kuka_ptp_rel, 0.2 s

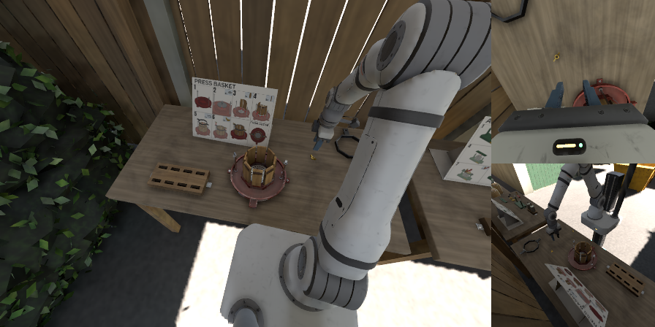R joints 2 29 112 1 39 87, 550 -15 178, 0 1 -100, -100 1 0, 38. Torso joints 565. Base. Camera -8 166 784, 54 12 -83, 22 -98 0

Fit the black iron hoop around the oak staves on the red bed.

PTP_REL {A1 5.51, A2 3.80, A3 -4.51, A4 -0.36, A5 0.66, A6 11.62}
